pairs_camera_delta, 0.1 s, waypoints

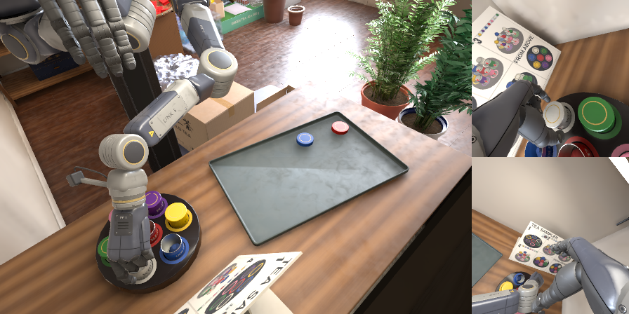R -163 -150 371, 7 68 73, 49 61 -62, 96, tips 15 -12 123, 21 106 124, 4 106 125, -13 107 122, -28 104 102. L -207 217 585, 8 70 71, 2 -71 71, 41, tips 15 -8 124, 14 -85 125, 6 -44 67, -10 -42 59, -22 -40 53. Base. Camera 624, -8 -68 -73

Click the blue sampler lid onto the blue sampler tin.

R: position x=+1 y=+0 z=+0 | L: position x=+8 y=-28 z=-15 rotation rx=+0.1 ry=-0.3 rz=+0.3 grip=-2 thumb thumb_x=+0 thumb_y=-1 thumb_z=+0 index index_x=+1 index_y=+1 index_z=+0 middle middle_x=+0 middle_y=+0 middle_z=+7 ring ring_x=+0 ring_y=+2 ring_z=+6 little little_x=+1 little_y=+1 little_z=+5 | base forward=+0 left=+0 turn_left=+0.0
